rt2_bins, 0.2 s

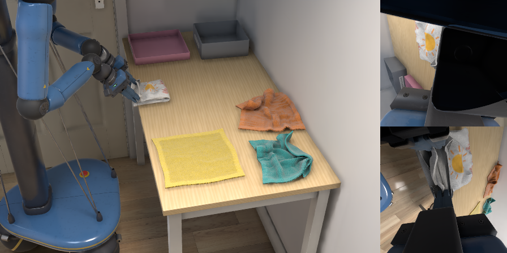R 350 -52 29, 66 0 -75, 75 1 66, 4. L 349 58 31, 66 0 -75, -75 0 -66, 5. Base. Camera 300 -1688 1093, 13 79 -60, 99 -16 0

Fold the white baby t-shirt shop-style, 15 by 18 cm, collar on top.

0 128 128 128 128 128 128 239 128 128 128 128 128 128 239 129 128 128
